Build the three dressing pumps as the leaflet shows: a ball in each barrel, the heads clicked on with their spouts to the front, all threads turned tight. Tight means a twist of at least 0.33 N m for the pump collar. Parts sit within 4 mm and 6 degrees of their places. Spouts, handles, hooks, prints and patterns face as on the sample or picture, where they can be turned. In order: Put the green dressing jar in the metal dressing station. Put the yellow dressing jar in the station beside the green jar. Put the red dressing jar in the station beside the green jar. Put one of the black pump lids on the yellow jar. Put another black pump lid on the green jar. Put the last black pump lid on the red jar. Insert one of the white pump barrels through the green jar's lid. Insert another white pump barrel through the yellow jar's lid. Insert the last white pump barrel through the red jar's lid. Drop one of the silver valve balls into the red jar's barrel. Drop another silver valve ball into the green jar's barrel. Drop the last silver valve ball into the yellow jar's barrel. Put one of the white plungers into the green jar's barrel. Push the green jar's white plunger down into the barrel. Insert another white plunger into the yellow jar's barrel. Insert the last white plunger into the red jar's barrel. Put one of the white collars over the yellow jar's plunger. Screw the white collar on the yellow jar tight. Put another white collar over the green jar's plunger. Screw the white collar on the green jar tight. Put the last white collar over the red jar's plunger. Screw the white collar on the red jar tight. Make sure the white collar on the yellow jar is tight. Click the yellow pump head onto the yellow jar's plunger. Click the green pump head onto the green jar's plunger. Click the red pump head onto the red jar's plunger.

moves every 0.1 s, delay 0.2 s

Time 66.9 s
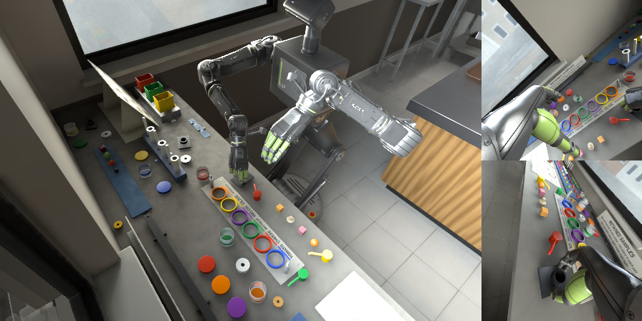C547 R502733447500600500505500400038t515520624i524573626m506573625r490540566l479539559e465667537 L530653407499600500585501553096t515512623i521394624m504394625r487393622l472396602e616642407

Rt500505500i500494500m500495500
Rt500503499i500498499m500498499
Rt501512497i499495498m500496498r500501498l500501498
Rt502519495i499492497m500493497r500500497l500500497
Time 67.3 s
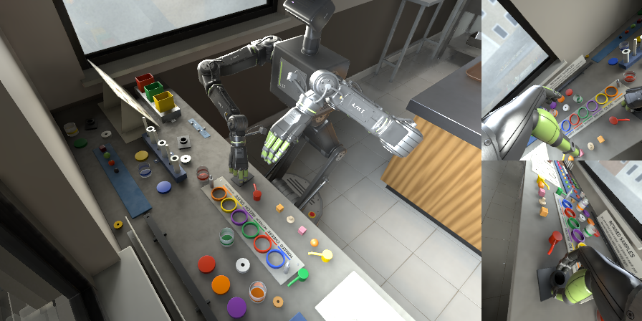C547 R502733447500600500505500400030t515522625i524567626m506568626r490540566l479539559e465667537 L530653407499600500584501553096t515512623i521394624m504394625r487393622l472396602e616642407

Rt502521494i499490497m500491496
Rm500490497r500500497l501500497
R501497501i498489497r500500497
R501488502r500500497l501501498
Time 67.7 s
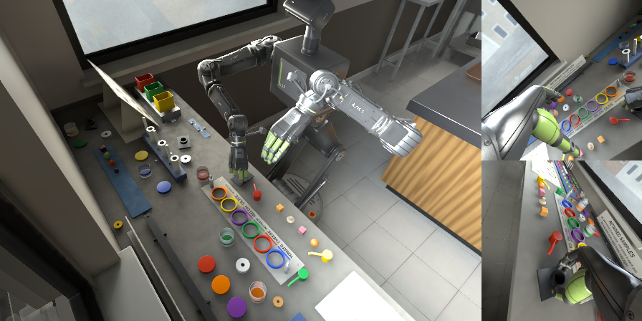C547 R502733447500600500505500400028t515524624i524567625m506568625r491540563l479539557e465667537 L530653407499600500584501553096t515512623i521394624m504394625r487393622l472396602e616642407

R500477502r500500497l500500498
R495465507
R489459514r499501497l500500498e491473515
R478469526500501500500e488478528
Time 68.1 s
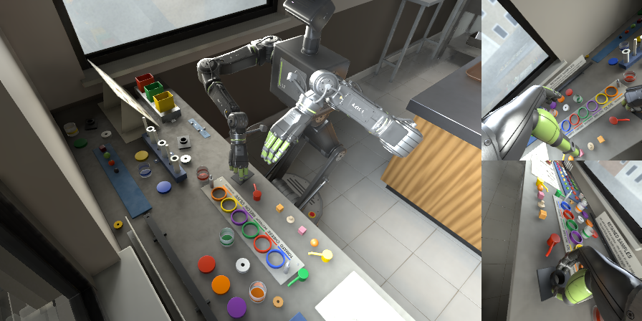C547 R502729447500600500505499400028t515524624i524567625m507568625r491540560l479540554e464664538 L530653407499600500585501553096t515512623i521394624m504394625r487393622l472396602e616642407

R469483536e485488540
R465490540500501500500m499490496r500501499l500501499e486492546
R464491541500501500500e489493548
R465492541e493495547
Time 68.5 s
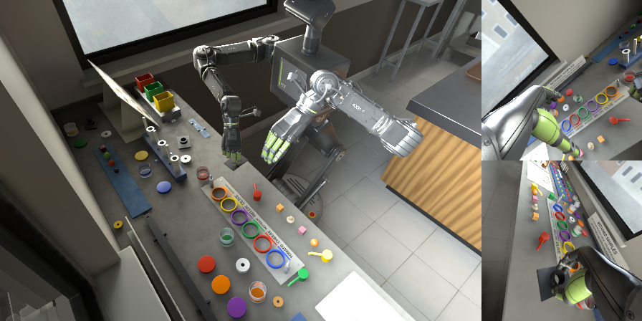C547 R493716457500600499504499400028t515524624i524567625m507568625r490540557l479540552e459656550 L530653407499600500584501553096t515512623i521394624m504394625r487393622l472396602e616642407

R466491540500501500500r500501499l500501499e496495548
R466492540
R465491540501501500500
R464492541501501500500
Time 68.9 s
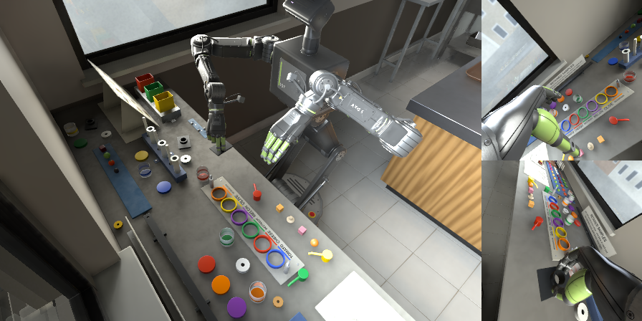C547 R477713474500600499503499400028t515524624i524567625m506567625r490541557l478541551e456653572 L530653407499600500584500553096t515512623i521394624m504394625r487393622l472396602e616643407

R464491540500501500500
R465492540500501500500
R465492540e510500534
R465492540500501500500e511500531
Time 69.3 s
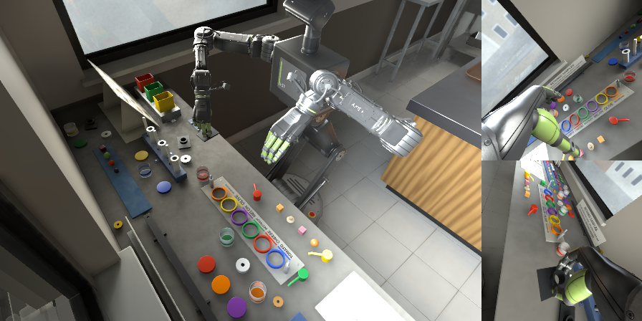C547 R461709492499600499501499400028t515524624i524567625m506567625r490542556l478542551e458653592 L530653407499600500585501553096t515512623i521394624m504394625r487393622l472396602e617643407

R465492540e512500529
R465492540501501500500
R465491540
R465491540500501500500
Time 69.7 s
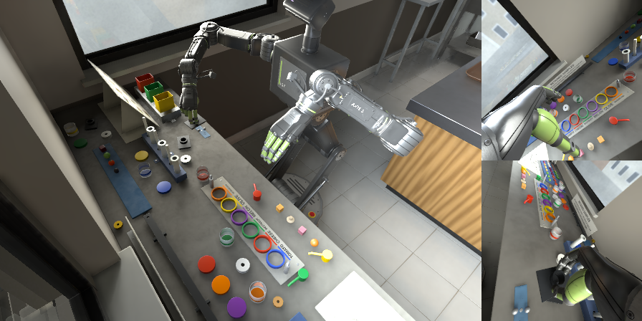C547 R446706510499600499500499400027t515525624i524567625m505567625r490542556l478542551e463654607 L530653407499600500584501554096t515512623i521394624m504394625r487393622l472396602e617642407

R465492540500501500500
R464492540500501501500
R465494539501501501500
R465495539501501500500e503497503
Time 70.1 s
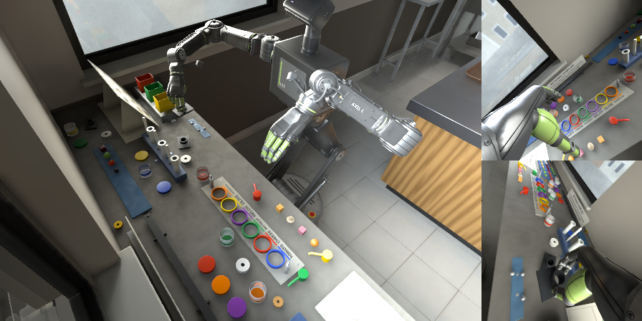C547 R430703527500600499498499400027t515525624i524567625m505567625r490542556l478542551e468655615 L530653407499600500585501553096t515512623i521394624m504394625r487393622l472396602e616643407

R465495539500501500500
R465496539
R467499538500501501500
R475501530
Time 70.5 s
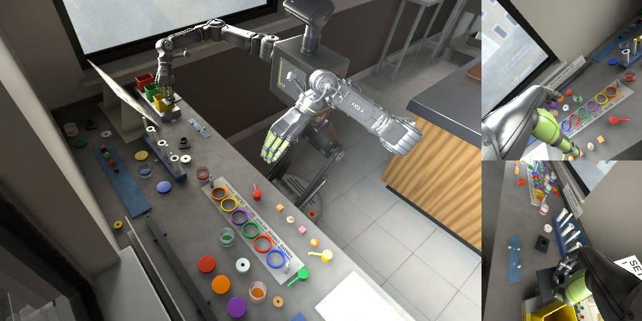C547 R414701545499600499497499400027t515525624i524567625m505567625r490542556l478542551e469655618 L530653407499600500585501553096t515512623i521394624m504394625r487393622l472396602e616642407

R484502519501501500500
R493502509
hold
R501498500
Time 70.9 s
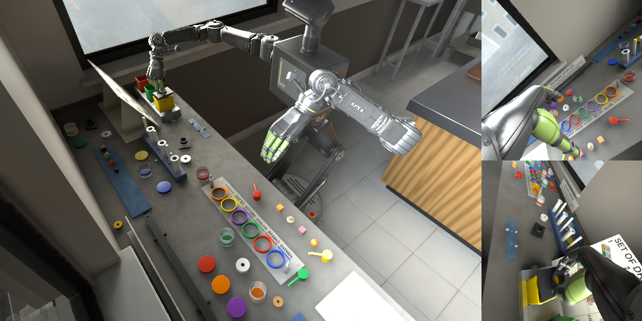C547 R402702558499600499495499400027t515525624i524567625m505567625r490542556l478542551e467656615 L530653407499600500584501553096t515512623i521394624m504394625r487393622l472396602e616642407

hold
hold
hold
hold
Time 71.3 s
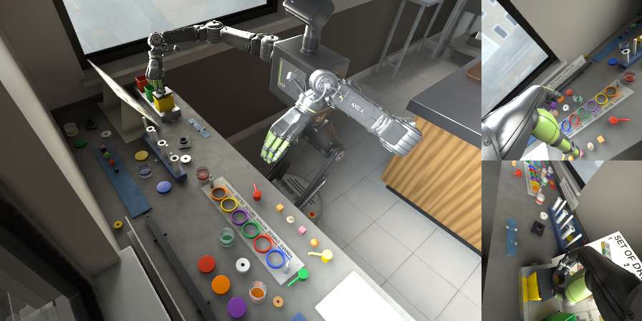C547 R402702559499600499495499400027t515525624i524567625m505567625r490542556l478542551e467656615 L530653407499600500584501553096t515512623i521394624m504394625r487393622l472396602e616642407

R502498499t500519495m501491497r499501500
R502498498
hold
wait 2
R501500501500502503500
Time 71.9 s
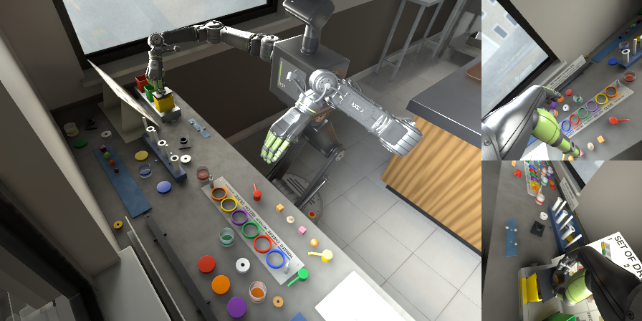C547 R402702558499600499495499400027t514524624i524567625m506567625r489543556l478542551e467656615 L530653407499600500584501553096t515512623i521394624m504394625r487393622l472396602e616642407

R501501500500504506500
R500502501499504507500t503519495
R500502501499504506500
R501502500
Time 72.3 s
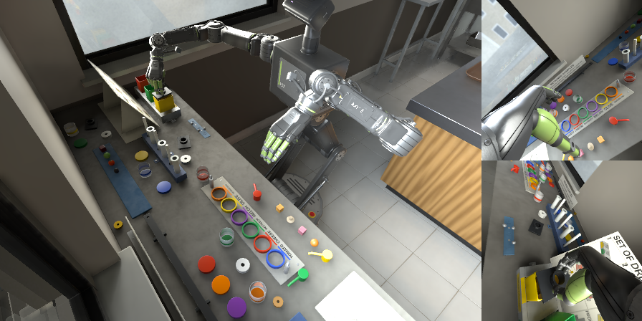C547 R401703558495600500492499400027t514524624i524566625m506567625r489543556l478542551e469656617 L530653407499600500585501553096t515512623i521394624m504394625r487393622l472396602e616642407

R502502499
R504502500
R506501500
R505501500499500497500
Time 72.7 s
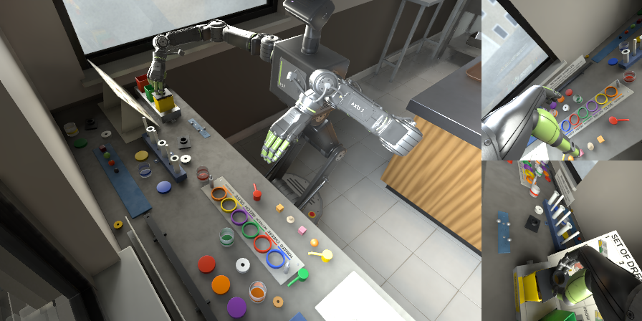C547 R401704558489599499489498401027t515524624i524567625m507567625r489543556l478542551e470657620 L530653407499600500584501553096t515512623i521394624m504394625r487393622l472396602e616642407

R501501501498500495500
R498503501498500494500
R497504501498500495500
R499502500
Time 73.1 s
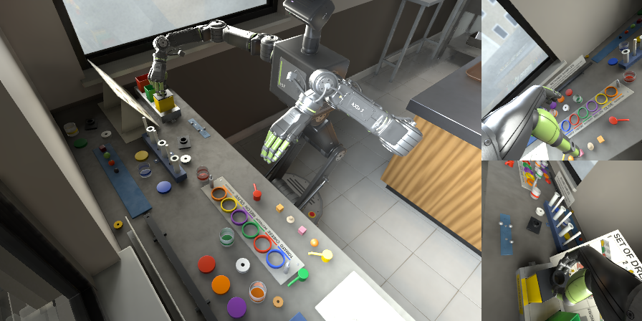C547 R402705558493600498489497401027t515524624i524567625m506567625r489543556l478542551e470657620 L530653407499600500585501553096t515512623i521394624m504394625r487393622l472396602e616642407

hold
hold
hold
hold
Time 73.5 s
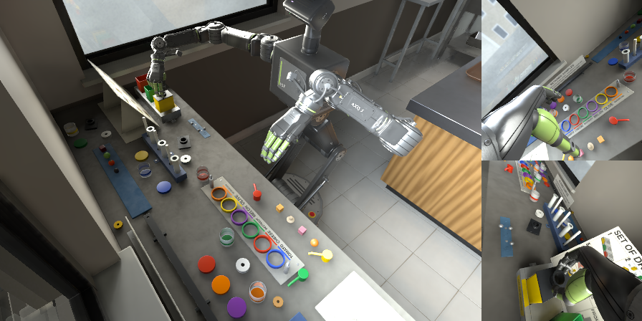C547 R402706558498600496488496401027t515524624i524567625m507567625r489543556l478542551e469658617 L530653407499600500585501553096t515512623i521394624m504394625r487393622l472396602e616642407

hold
Rt501510498i499494499m500495499
R501498501t499500500i500499500m500499500
R501496501t500498500i500502500m500502500
R501495500t500496500i500504500m500504500
Rt500491500i500512500m500512500r500499502l500499501
Ri499511500r500499504l501498505
Rt500495500i499507500m500507500l500499504
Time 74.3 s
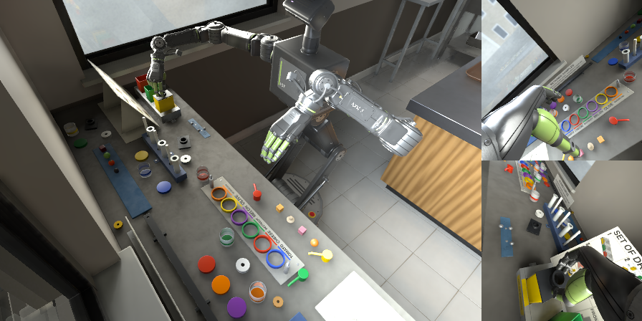C547 R401706559498600496488496401033t515521624i525569625m506569625r489543556l478542551e469658617 L530653407499600500584501553096t515512623i521394624m504394625r487393622l472396602e616642407

Rt500499500m500501500r500499506l501498504
Rl501499504
Rr500499505l501500504
R501497500r500500502
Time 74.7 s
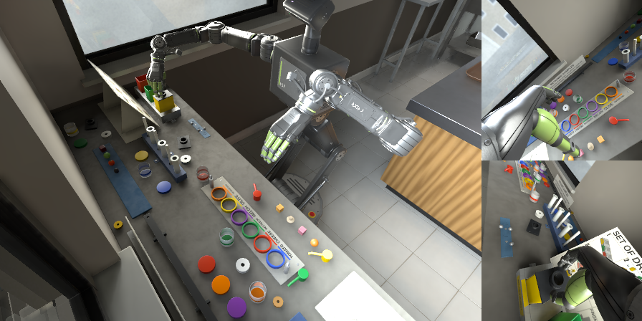C547 R401705558498600496488496401050t515514624i524579626m506580626r490541561l478540555e469658617 L530653407499600500585501553096t515512623i521394624m504394625r487393622l472396602e616642407

R502489499r500500502e499493499 Le500500500
R504480494500499500500l500500501
R512479480501496500500
R521485465501494500500
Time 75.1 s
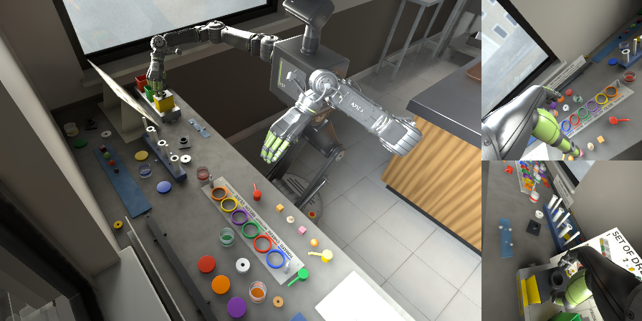C547 R402704558498600496488496401050t515514624i524579626m506579626r490541565l479539559e469656617 L530653407499600500585501553096t515512623i521394624m504394625r487393622l472396602e616642407

R525494457501493500500
R526501454501492500500
R527508454500492500500
R526514456500492500500e491499482
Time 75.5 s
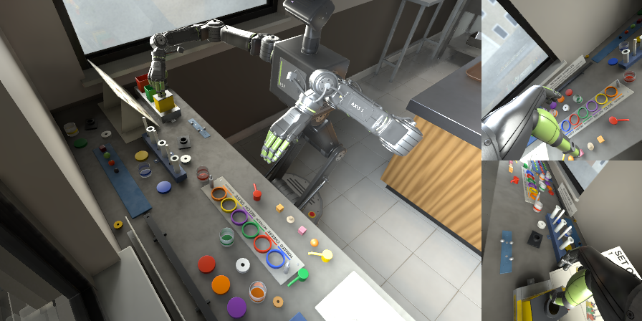C547 R409698545498600497496497400050t515514624i524579626m506579626r490541566l478539560e467655615 L530653407499600500584501553096t515512623i521394624m504394625r487393622l472396602e616642407

R525520459500493500500
R524523460500493500500
R524526461501493499500
R523526461501493500500m500501500
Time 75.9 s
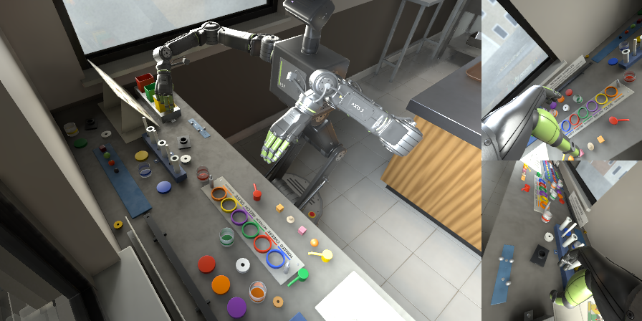C547 R419704525499600498508498400050t515514624i524579626m506579626r490541566l478539560e463655607 L530653407499600500585501553096t515512623i521394624m504394625r487393622l472396602e617642407

R521528464500494500500
R518530470500495500500e493510475
R512528481500496500500
R505522492
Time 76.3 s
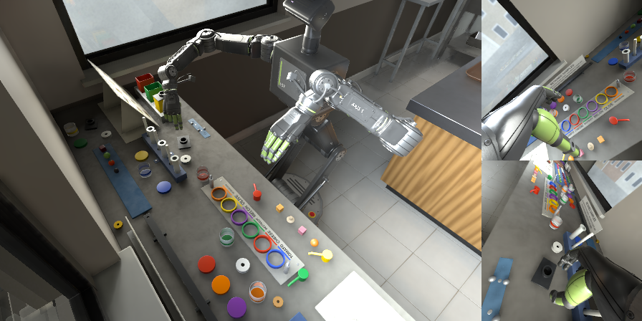C547 R429716508500600499518499402050t515514624i524579626m506579626r490541566l478539560e459660596 L530653407499600500584501553096t515512623i521394624m504394625r487393622l472396602e617642407

R502512499
hold
hold
hold
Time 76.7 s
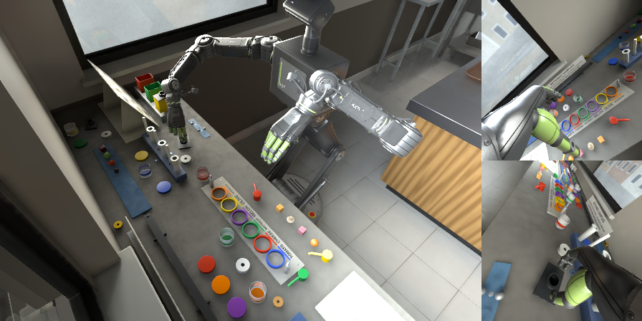C547 R432726502500600500522500402050t515514624i524579626m506580626r490541566l478539560e458663591 L530653407499600500585501553096t515512623i521394624m504394625r487393622l472396602e616643407

R500499501
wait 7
R500499502
hold
hold
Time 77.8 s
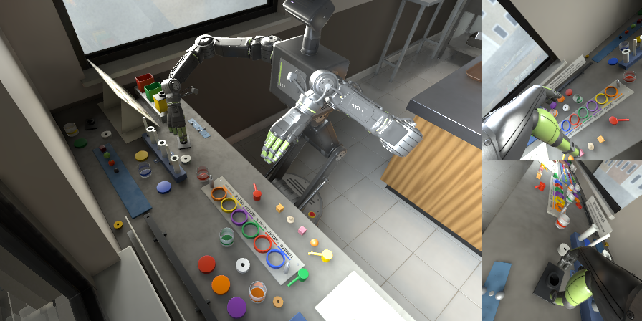C547 R432726502500600499522499402050t515514624i524579626m506580626r490541566l478539560e458663591 L530653407499600500584501553096t515512623i521394624m504394625r487393622l472396602e616643407

hold
R501504501
R501510502499500501500
R501512502
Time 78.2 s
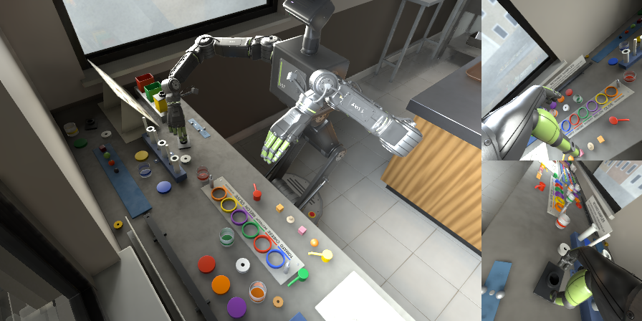C547 R432726503500600499522499402050t515514624i524579626m506580626r490541566l478539560e458663591 L530653407499600500584501553096t515512623i521394624m504394625r487393622l472396602e616643407

R500511501t500505500i500495500m500494500
R500509501
R501505501t500505500i500495500m500494500
Rt500504500i500494500m500494500
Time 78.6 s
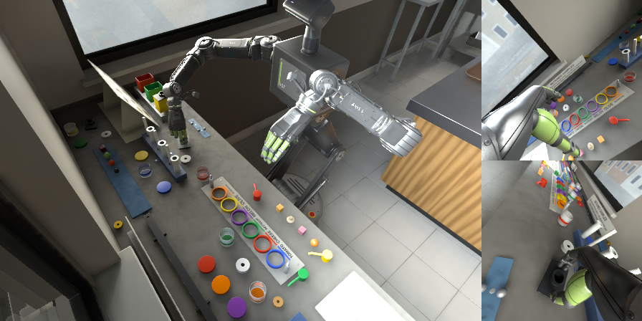C547 R432732503499600499522499402045t515517624i524577626m506577626r490541566l478539560e458666591 L530653407499600500584501553096t515512623i521394624m504394625r487393622l472396602e616643407

Rt500504500i500494500m500494500
Rt500504500i500494500m500494500
Rt500504500i500494500m500494500
Rt500499500i500494500m500499500
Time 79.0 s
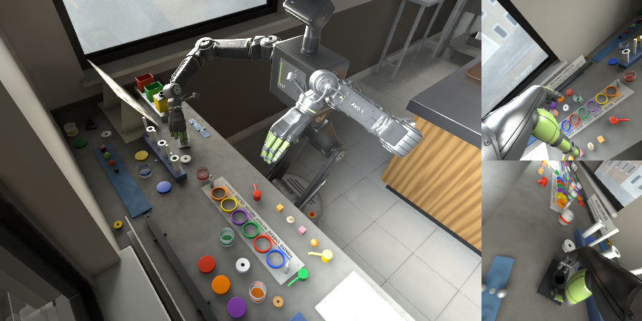C547 R432733503499600499522499402033t515522624i524570626m506570626r490541566l478539560e458667591 L530653407499600500584501553096t515512623i521394624m504394625r487393622l472396602e616643407

Rt500505499i500498499m500497498
Rt501514497i499496498m500494497r500500497l501500498
Rt502520495i499494498m499492497
Rt501515497m499494498r500500497l501500497
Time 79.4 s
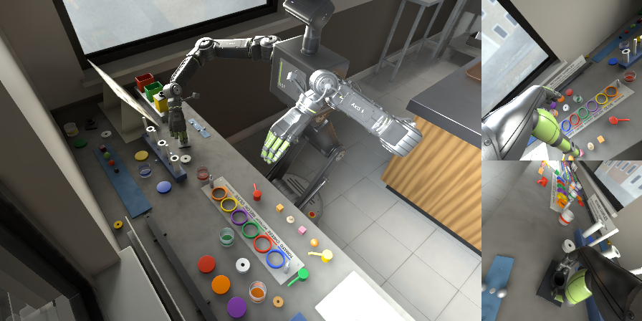C547 R432733503499600499522499402031t515521624i524566626m507567625r490541566l478539560e458667591 L530653407499600500584501553096t515512623i521394624m504394625r487393622l472396602e616643407

Rm500493498r500500497l501500497
R501497500
R500489500r500500497l500500498
R500478501r500500497l500500498
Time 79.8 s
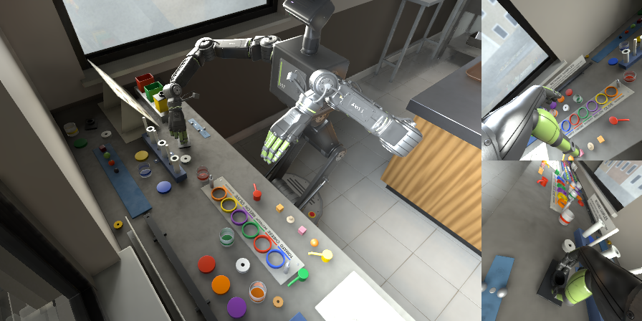C547 R432733503499600499522499402029t515523624i524567625m506567625r490540562l479539556e458667591 L530653407499600500585501553096t515512623i521394624m504394625r487393622l472396602e616643407

R498465505500502500500e500483506
R495456510500504500500t502515496i499493498m499492497r500501497l500501498e501479510
R488458521500508500500t502517496i499492498m499491497l500501498e504479519
R482465532501513500500t502519495i499491497m499490496
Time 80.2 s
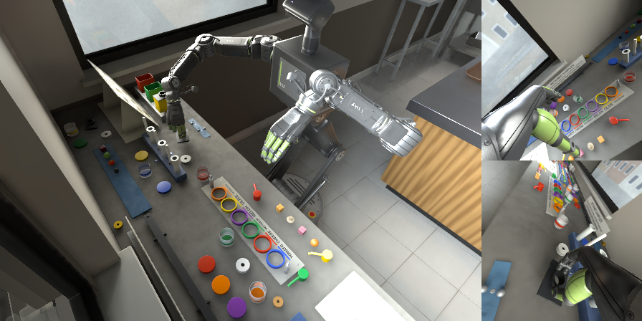C547 R431722504499600498520499402029t515523624i524567625m507567625r490540559l479539554e458663593 L530653407499600500584501553096t515512623i521394624m504394625r487393622l472396602e617642407

R478469538501516500500t502520495i498490497r500501499l500501499
R477471539500517500500r500501499l500501499
R476474540500517500500r500501499l500501499
R476476540500517500500
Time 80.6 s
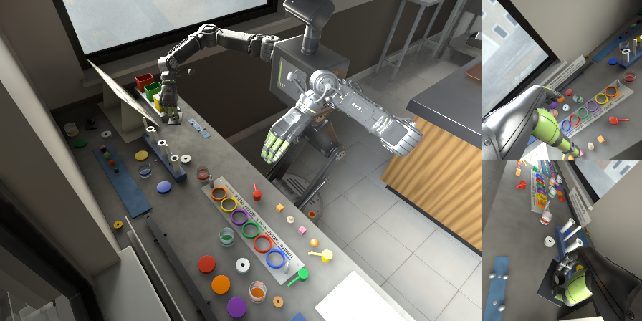C547 R423707518498600499500499400028t515523624i524566625m506567625r490542557l478541552e461655603 L530653407499600500584501553096t515512623i521394624m504394625r487393622l472396602e617642407

R475479541500517500500
R474484542500518500500
R474490544500519500500e511496517
R474495545501519500500
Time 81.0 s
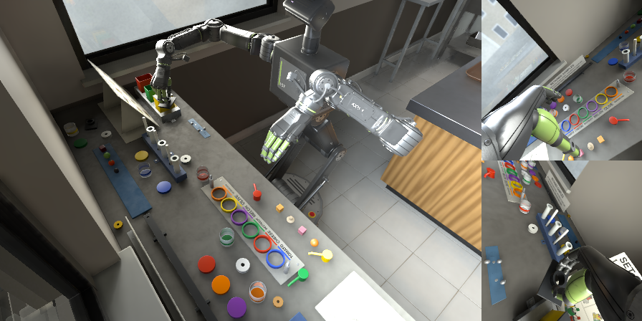C547 R412697536499600499474499404028t515523624i523566625m506567625r490542556l478542551e467653614 L530653407499600500585501553096t515512623i521394624m504394625r487393622l472396602e617642407

R473496545501519500500
R473498544500519501500
R473499544500519501500
R474499544501519500500
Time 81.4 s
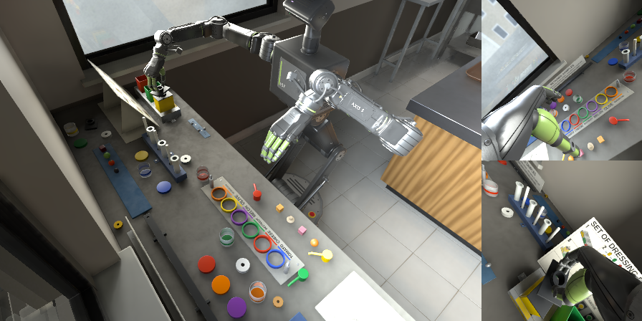C547 R400696556499600500447499415028t515523624i523566625m506567625r490542556l478542551e471653620 L530653407499600500585501553096t515512623i521394624m504394625r487393622l472396602e617642407

R475501544501519500500
R477504539500517501500
R484511526500511501500
R493515513501506501500t501520495m500491497r500501499e499501499
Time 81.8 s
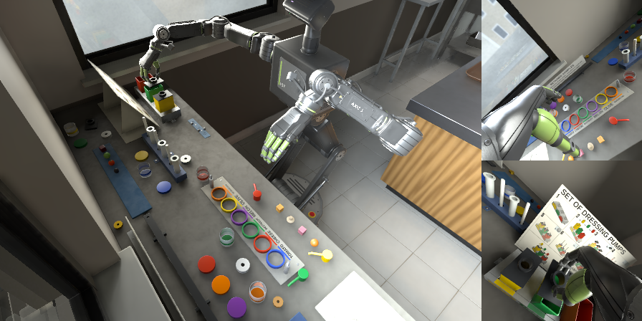C547 R388697575499600500425500434028t515523624i523566625m506567625r490542556l478542551e473654623 L530653407499600500584501553096t515512623i521394624m504394625r487393622l472396602e617642407

R499510504e500499500
hold
R502498499
hold
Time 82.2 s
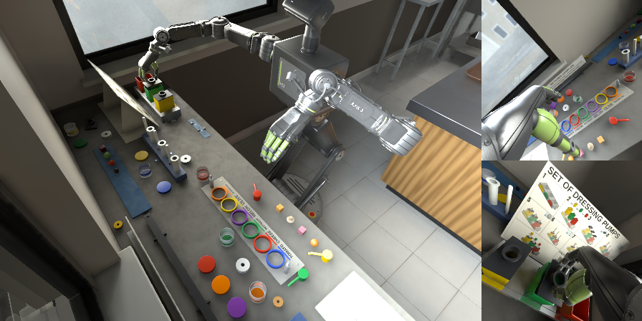C547 R384702581499600501420499440028t515523624i523566625m506567625r490543556l478542551e473654624 L530653407499600500584501553096t515512623i521394624m504394625r487393622l472396602e616642407

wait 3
R502498499
hold
R502498499
hold
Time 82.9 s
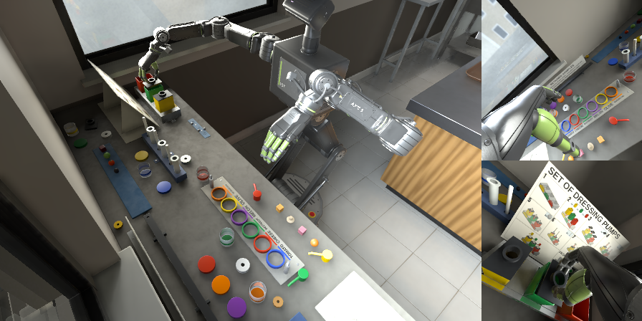C547 R385702581499600501420499440028t514523624i523566625m506567625r490543556l478542551e473654624 L530653407499600500584501553096t515512623i521394624m504394625r487393622l472396602e616642407

hold
R501500500500501502500
R502501500501501504500
R502502500502501506500
